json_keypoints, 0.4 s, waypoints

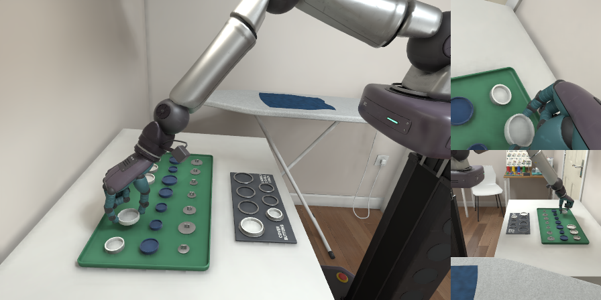R 686 134 40, 0 0 -100, 80 60 0, 26, tips 15 18 125, 15 73 126, 6 44 66, -10 40 59, -21 40 54. Camera 492 576 433, -2 -90 -44, -100 -2 8
{"arm": {"points": [685.7, 133.4, 159.9, 667.4, 119.9, 39.9, 704.0, 147.3, 39.9], "thumb": [15.2, 17.8, 124.6], "index": [15.4, 73.4, 125.7], "middle": [6.3, 43.8, 66.5], "ring": [-9.8, 40.1, 59.0], "little": [-21.3, 39.7, 53.6]}}

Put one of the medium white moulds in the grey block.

{"arm": {"points": [596.5, 101.3, 189.9, 584.0, 92.0, 69.9, 608.9, 111.0, 69.9], "thumb": [16.1, 26.8, 123.5], "index": [16.3, 64.5, 124.4], "middle": [6.3, 43.8, 63.8], "ring": [-9.9, 40.7, 57.8], "little": [-21.4, 40.8, 51.3]}}
